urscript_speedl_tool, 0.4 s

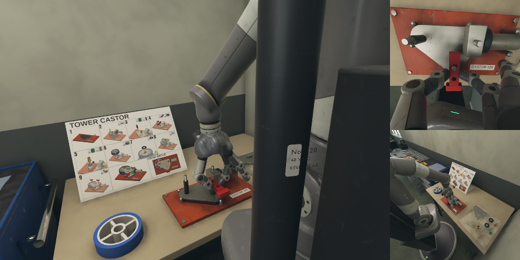R 45 361 560, 5 100 1, 88 -5 46, 16, tips 0 -22 174, 30 99 175, 0 17 176, -30 99 175. Base. Camera 435, -2 31 95, 100 6 0

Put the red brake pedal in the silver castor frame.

speedl(in_tool([0.001, -0.003, 0.029, 0.00, 0.00, 0.00]), a=5)
rq_move(254)
set_thumb([0.000, 0.000, 0.000])
set_index([0.000, 0.000, 0.000])
set_middle([0.000, 0.000, 0.000])
set_ring([0.000, 0.000, 0.000])
set_base([0.000, 0.000, 0.000])
